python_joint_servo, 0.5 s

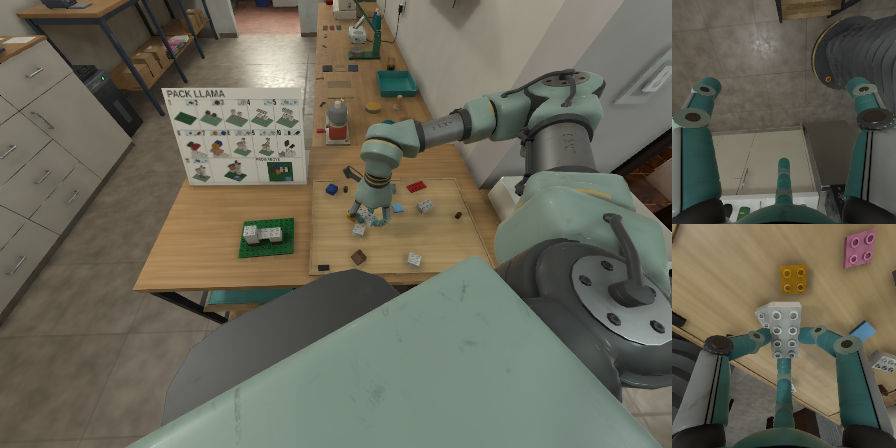R joints 92 60 -111 127 -127 89 -38, 375 -284 919, -1 -1 -100, -18 -98 1, 31, tips 0 -23 146, 21 13 146, -19 11 145. L joints 16 110 1 121 -103 117 -99, 291 448 1167, 0 0 -100, 0 -100 0, 142, tips 0 82 147, 71 -41 147, -71 -41 147. Torso joints 416. Base. Head -27 56. Camera 88 -32 1439, 50 -25 -83, -45 -89 0
right.servo_j([1.610, 1.048, -1.936, 2.217, -2.214, 1.551, -0.656])
right.gripper.move(0.031)
right.move_thumb(0.000, -0.023, 0.146)
right.move_index(0.021, 0.013, 0.146)
right.move_middle(-0.019, 0.011, 0.145)
left.servo_j([0.286, 1.914, 0.015, 2.113, -1.806, 2.035, -1.736])
left.gripper.move(0.142)
left.move_thumb(0.000, 0.082, 0.147)
left.move_index(0.071, -0.041, 0.147)
left.move_middle(-0.071, -0.041, 0.147)
torso.move(0.416)
base.move(0.000, 0.000, 0.000)
head.move(-0.468, 0.978)

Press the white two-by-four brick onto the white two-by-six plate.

right.servo_j([1.643, 0.546, -1.876, 1.958, -2.068, 1.545, -1.022])
right.gripper.move(0.016)
right.move_thumb(0.000, -0.009, 0.140)
right.move_index(0.003, 0.001, 0.137)
right.move_middle(-0.003, 0.002, 0.137)
left.servo_j([0.292, 1.914, 0.011, 2.114, -1.806, 2.036, -1.737])
